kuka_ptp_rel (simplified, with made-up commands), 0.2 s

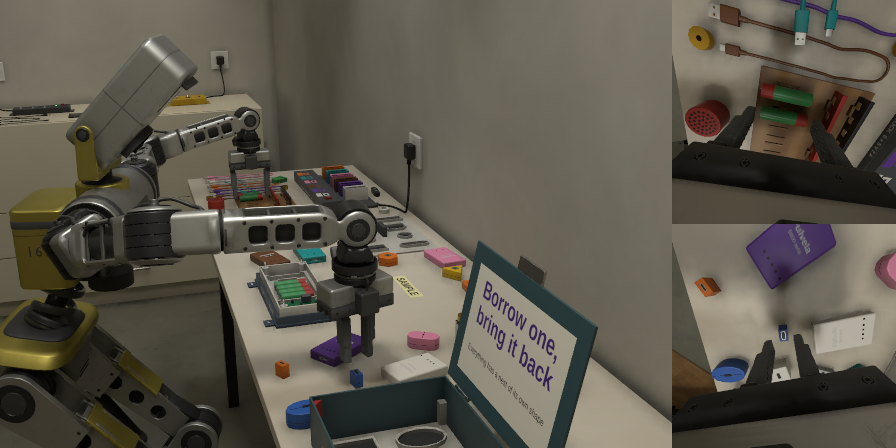R joints 117 48 -122 64 -69 89 -110, 529 -397 860, 0 0 -100, 86 51 0, 28. L joints 92 103 -79 79 87 -102 -99, 254 649 834, 0 0 -100, 97 25 0, 78. Torso joints 227. Base. Camera 516 -1533 1430, -1 95 -30, 100 0 -3

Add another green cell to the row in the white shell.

L: PTP_REL {A1 -0.17, A2 0.04, A3 -0.40, A4 0.04, A5 0.16, A6 0.54, A7 0.03}
